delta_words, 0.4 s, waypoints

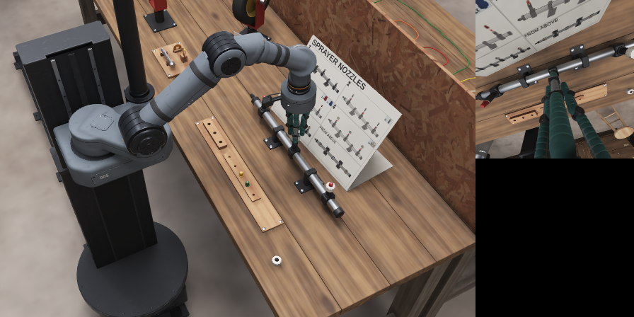R 181 1289 1159, 4 100 2, 77 -2 -63, 25. Base. Camera 1426, 0 77 64, 100 0 0

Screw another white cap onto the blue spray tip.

R down 6 close 6
